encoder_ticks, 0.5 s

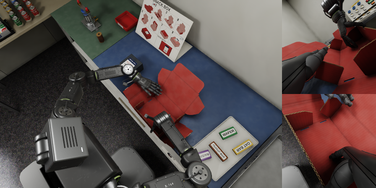R joints 75 29 -98 107 72 -66 65, 399 -9 891, -54 3 -84, 80 34 -50, 81, tips 13 -7 103, 17 88 105, 3 89 105, -11 90 102, -24 88 86. L joints 44 50 -57 83 123 -51 -71, 522 167 902, 4 -41 -91, -29 87 -40, 23, tips 47 -87 62, 22 -121 81, 4 -124 91, -15 -121 82, -34 -103 72. Torso joints 764. Base. Camera 234 -277 1979, 20 40 -90, 75 -65 -12
2902,2382,934,3266,2866,1298,2790,81,13,-7,103,17,88,105,3,89,105,-11,90,102,-24,88,86,2547,2622,1394,2996,3442,1471,1238,23,47,-87,62,22,-121,81,4,-124,91,-15,-121,82,-34,-103,72,764,0,0,2048

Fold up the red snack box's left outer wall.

2892,2379,933,3248,2892,1301,2768,80,13,-6,103,17,90,105,3,89,105,-12,92,102,-24,88,85,2452,2683,1377,3118,3444,1574,1212,23,47,-87,62,23,-120,82,4,-129,85,-15,-121,82,-34,-103,72,763,0,0,2047
